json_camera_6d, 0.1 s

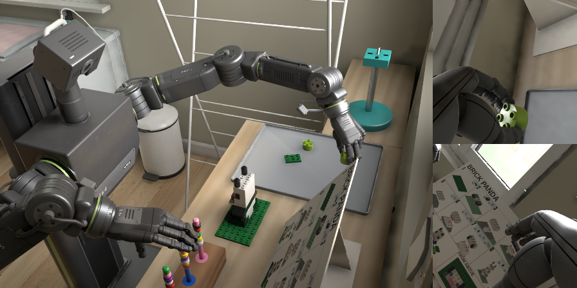R -83 172 717, 41 71 57, 91 -34 -23, 81, tips 13 -10 103, 18 89 104, 3 90 105, -11 90 102, -24 88 86. L 339 31 1096, 25 72 65, -34 -56 76, 25, tips 13 -20 104, 21 -57 105, 5 -57 105, -8 -34 48, -18 -34 43. Base. Camera 854, -8 -79 -61
{"right": {"position": [-0.083, 0.172, 0.717], "rotation": [-0.027, -0.612, 0.790, 0.910, -0.342, -0.235], "gripper": 0.081, "thumb": [0.013, -0.010, 0.103], "index": [0.018, 0.089, 0.104], "middle": [0.003, 0.090, 0.105], "ring": [-0.011, 0.090, 0.102], "little": [-0.024, 0.088, 0.086]}, "left": {"position": [0.339, 0.031, 1.096], "rotation": [-0.905, 0.412, -0.106, -0.343, -0.558, 0.756], "gripper": 0.025, "thumb": [0.013, -0.020, 0.104], "index": [0.021, -0.057, 0.105], "middle": [0.005, -0.057, 0.105], "ring": [-0.008, -0.034, 0.048], "little": [-0.018, -0.034, 0.043]}, "base": [0.000, 0.000, 0.000]}

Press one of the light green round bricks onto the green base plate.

{"right": {"position": [-0.083, 0.172, 0.717], "rotation": [-0.027, -0.613, 0.790, 0.910, -0.342, -0.235], "gripper": 0.081, "thumb": [0.013, -0.010, 0.103], "index": [0.018, 0.089, 0.104], "middle": [0.003, 0.090, 0.105], "ring": [-0.011, 0.090, 0.102], "little": [-0.024, 0.088, 0.086]}, "left": {"position": [0.299, 0.026, 1.037], "rotation": [-0.872, 0.459, -0.172, -0.423, -0.526, 0.738], "gripper": 0.010, "thumb": [0.015, -0.038, 0.099], "index": [0.019, -0.047, 0.102], "middle": [0.005, -0.049, 0.102], "ring": [-0.009, -0.034, 0.048], "little": [-0.017, -0.034, 0.043]}, "base": [0.000, 0.000, 0.000]}
